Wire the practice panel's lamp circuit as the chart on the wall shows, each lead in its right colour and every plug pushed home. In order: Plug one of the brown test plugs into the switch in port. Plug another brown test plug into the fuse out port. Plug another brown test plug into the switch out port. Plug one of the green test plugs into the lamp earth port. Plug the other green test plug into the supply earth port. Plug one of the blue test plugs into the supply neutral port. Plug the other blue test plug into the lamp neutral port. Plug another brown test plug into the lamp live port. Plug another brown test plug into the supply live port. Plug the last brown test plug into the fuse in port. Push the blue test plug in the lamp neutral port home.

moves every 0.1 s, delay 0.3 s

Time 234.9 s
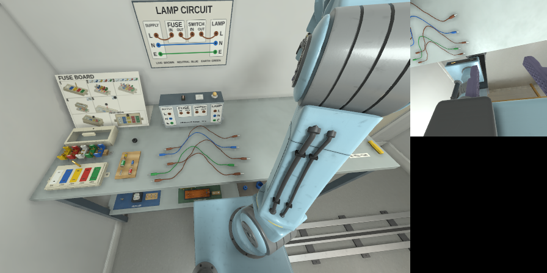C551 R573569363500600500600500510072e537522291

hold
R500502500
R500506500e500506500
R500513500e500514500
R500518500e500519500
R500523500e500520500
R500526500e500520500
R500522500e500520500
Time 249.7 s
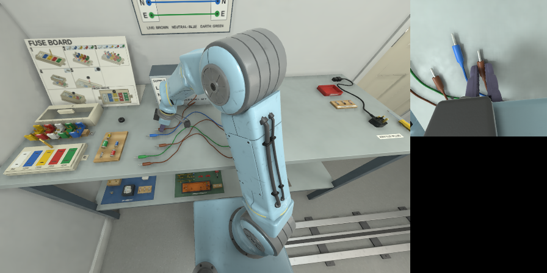C551 R448623354460592497492500600010e509531302

hold
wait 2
R499495501
R500487501500501500500
R501479502500508501500
R503475504500516501500
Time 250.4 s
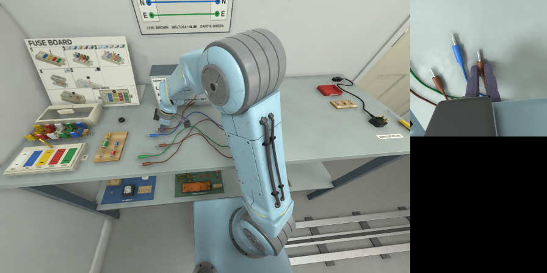C551 R448622355460592497492500600010e509531302

R504477506500523500500
R505480507500527500500
R508483509500528500500
R511483512500530500500
R513483514500530500500
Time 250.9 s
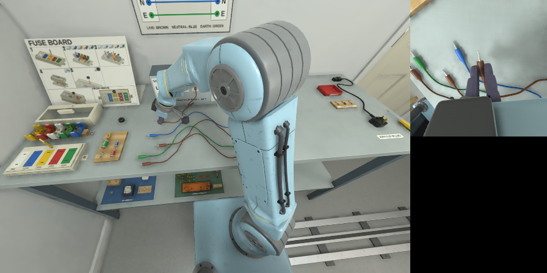C551 R450611357460591510524500597010e512527294

R515482516500530500500
R517483518500529500500
R520483520501530500500
R523482522501530500500
R524483523500529500500e491502497
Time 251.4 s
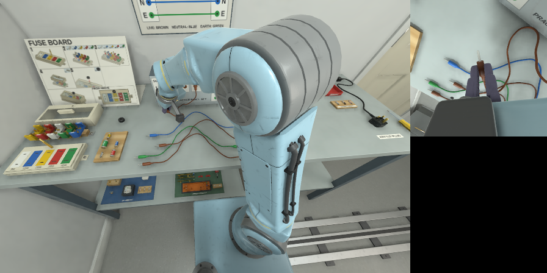C551 R457601365472591530573500569010e513525287

R525485526500528500500e487504500
R524489526500526500500
R519501525500520500500
R510512522500512500500
R503513518
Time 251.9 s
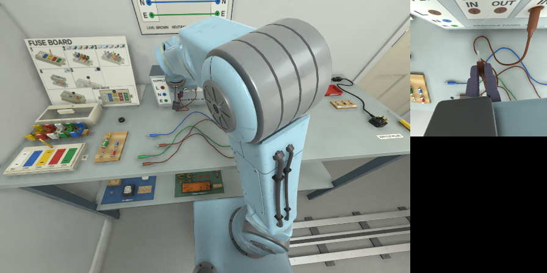C551 R470593379491591541598500521010e509526286

R501508514
R500503507501500500500
R499501503
hold
hold
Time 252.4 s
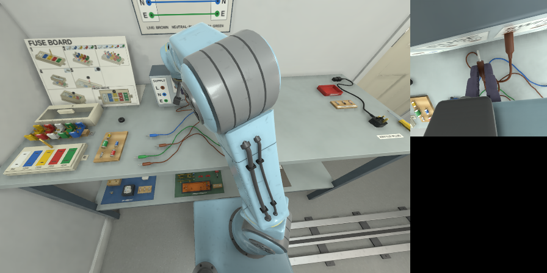C551 R473597387495591542599500510010e503530292

hold
R499499505499500500500
R498499510
R498500511
R499499510
R498500511500500500500
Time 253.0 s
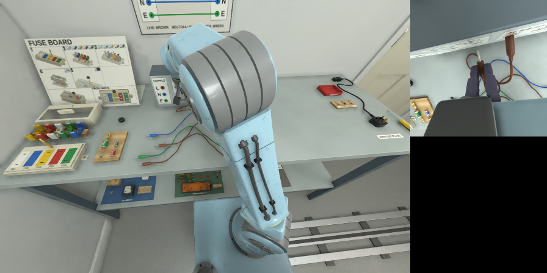C551 R472597389496591541599500510010e502531294

R498500512
R498501512
R498501512
R498501510
hold
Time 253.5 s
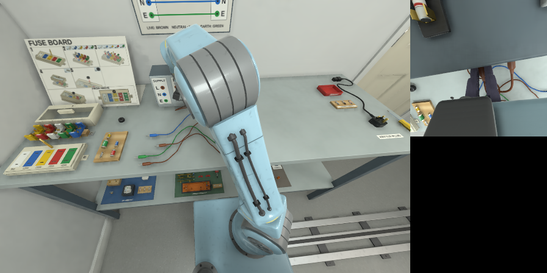C551 R472597394496591540600500509010e499533299

hold
R499501503
R500501499
hold
R500500499
